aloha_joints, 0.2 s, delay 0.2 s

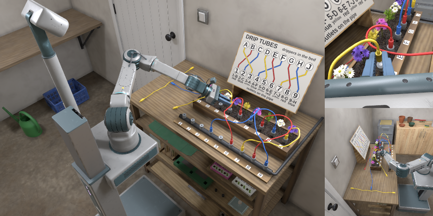R joints -45 76 -78 118 -57 -15 -45, 593 -243 145, 44 -77 -47, -87 -50 0, 12. Torso joints 574. Base. Camera -359 -851 1149, 46 57 -68, 72 -69 -9
[-0.777, 1.332, -1.362, 2.060, -0.987, -0.261, -0.777, 0.11, 0.574, 0.000, 0.000, 0.000]

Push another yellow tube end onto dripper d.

[-0.778, 1.424, -1.354, 2.059, -0.906, -0.294, -0.775, 0.00, 0.574, 0.000, 0.000, 0.000]
